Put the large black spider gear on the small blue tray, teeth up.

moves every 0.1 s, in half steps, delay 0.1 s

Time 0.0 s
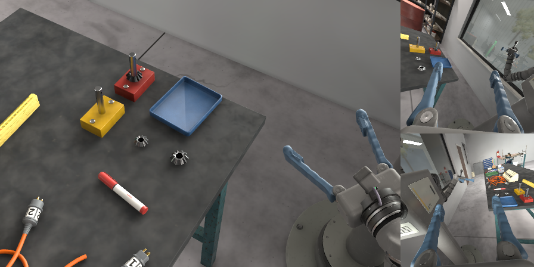C551 R605637513470511405405510531124e664701555 L559659379468512594588468535124e647701327

hold
L484504519496494497500
L458512549489484492500
L432520578482474486500
L416522594479466484500e440502505
L409524600479462482500e424498501
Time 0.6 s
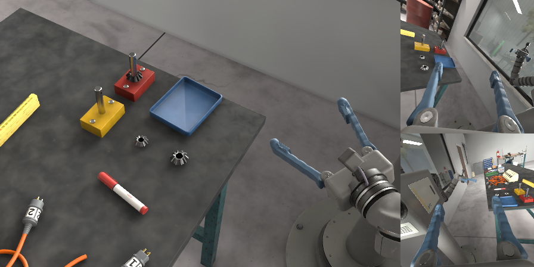C551 R605637513470511405405510531124e663701555 L552661388460520590583466544124e643701327

L409522602479460484500e406492500
L407522602479460484500e388480498
L409522602477460483500e367470504
L409522602477460483500e348462517
L409522600477460483460e334456535
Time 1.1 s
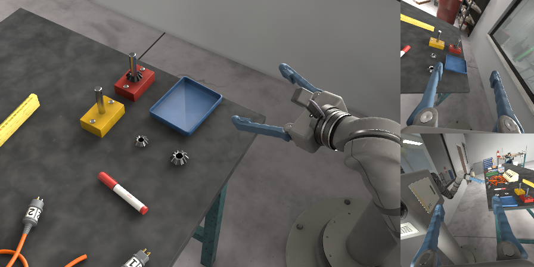C551 R605637513470512405405510531124e663701555 L532666409442540572563465570124e623699327

L419518588480466486460e350452540
L437512569484474489460e376436520
L455510552489480492500e398402480
L465508544491484494460e407366453
L466510540491484492474e408340449
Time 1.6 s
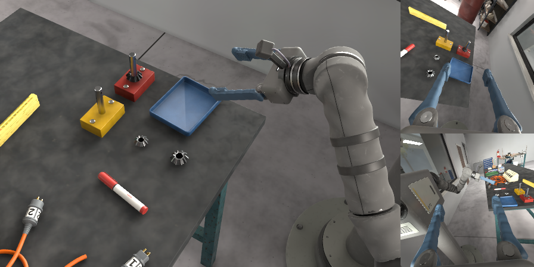C551 R605637513470512405405510531124e663701555 L518670426434553553544470585084e593687332

L466512536491486492500e411334466
L463512532491486492500e419340488
L464512530493486493500e427354508
L463510532493486493500e433376528
L463510532491486492500e439400543
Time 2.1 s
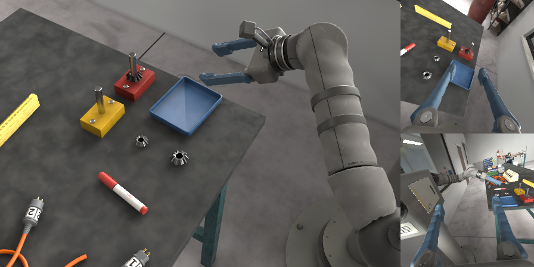C551 R605637513470512405405510531124e663701555 L511672434431559542533474591060e575655326

L462510539490484490500e439420563
L446514559486478487500e425428603
L429520580483470484500e414434646
L416526594479466482500e416424679
L414530597477462481500e431416694
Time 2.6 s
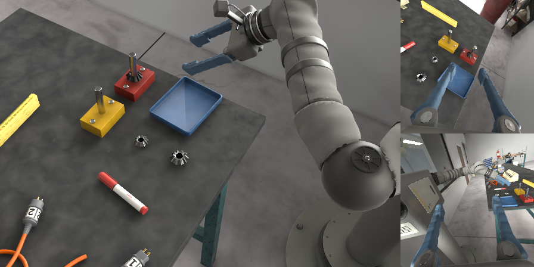C551 R605637513470512405405510531124e663701555 L500675445431568526516480597060e560637342

L409540588475462483500e452414701
L408552576477462483500e472430702
L409568558478466486500e492468686
L415578540482470486500e503510662
L429584521e508536616
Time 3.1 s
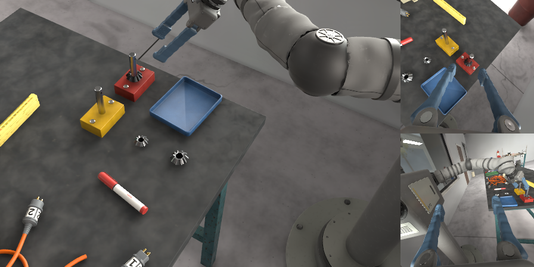C551 R605637513470512405405510531124e663701555 L481686461438578496488496599060e550622383

L446576508e508536573
L467554500500498500500
hold
hold
hold
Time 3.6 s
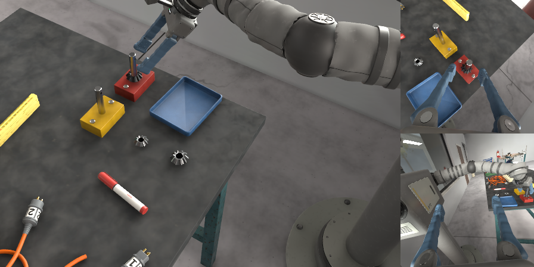C551 R605637513470511405405510531124e664701555 L472697463441580489482500598060e551628399

hold
L498504500
L486522497
L472542497
L462556495
